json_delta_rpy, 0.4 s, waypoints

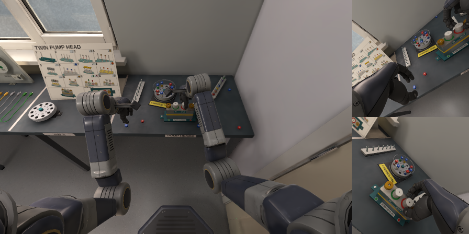R 601 -41 110, -1 -1 -100, 98 18 -1, 30, tips 14 25 125, 24 69 125, 7 69 125, -10 40 66, -22 40 59. L 499 211 133, -1 0 -100, -100 0 1, 29, tips 15 -25 124, 24 -69 125, 6 -69 126, -10 -40 66, -22 -39 60. Base. Head 0 52. Camera 109 0 636, 61 0 -79, 0 -100 0

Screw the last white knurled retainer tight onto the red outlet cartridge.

{"right": {"position": {"x": 0.0, "y": 0.0, "z": 2.0}, "rotation": {"roll": 0.5, "pitch": -0.5, "yaw": 9.0}, "grip": 0.30, "thumb": {"thumb_x": 0.2, "thumb_y": 0.0, "thumb_z": 0.0}, "index": {"index_x": 0.0, "index_y": -0.1, "index_z": 0.0}, "middle": {"middle_x": 0.0, "middle_y": -0.1, "middle_z": 0.0}, "ring": {"ring_x": 0.0, "ring_y": -0.1, "ring_z": 0.0}, "little": {"little_x": 0.1, "little_y": 0.0, "little_z": 0.1}}, "left": {"position": {"x": 0.2, "y": 0.6, "z": -0.2}, "thumb": {"thumb_x": 0.0, "thumb_y": -0.2, "thumb_z": 0.3}, "index": {"index_x": 0.0, "index_y": 0.7, "index_z": 0.0}, "middle": {"middle_x": 0.0, "middle_y": 0.8, "middle_z": -0.1}, "ring": {"ring_x": -0.1, "ring_y": -0.5, "ring_z": 0.2}, "little": {"little_x": 0.6, "little_y": 0.0, "little_z": -0.3}}, "base": {"forward": 0.0, "left": -0.1, "turn_left": 0.0}}
